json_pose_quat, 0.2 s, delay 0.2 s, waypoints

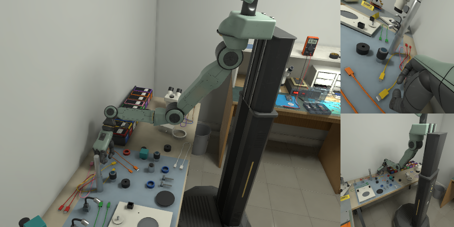R 661 57 789, -12 7 -99, 50 86 0, 6, tips 22 39 128, 24 74 131, 8 52 90, -13 48 80. Base. Camera 472 1134 1745, -10 -85 -52, -99 8 6
{"arm": {"position": [0.661, 0.057, 0.789], "rotation": [0.066, -0.261, -0.963, -0.017], "gripper": 0.006, "thumb": [0.022, 0.039, 0.128], "index": [0.024, 0.074, 0.131], "middle": [0.008, 0.052, 0.090], "ring": [-0.013, 0.048, 0.080]}, "base": [0.000, 0.000, 0.000]}

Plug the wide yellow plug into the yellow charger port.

{"arm": {"position": [0.661, 0.057, 0.791], "rotation": [0.070, -0.112, -0.991, -0.006], "gripper": 0.007, "thumb": [0.022, 0.038, 0.129], "index": [0.024, 0.074, 0.130], "ring": [-0.013, 0.048, 0.079]}}
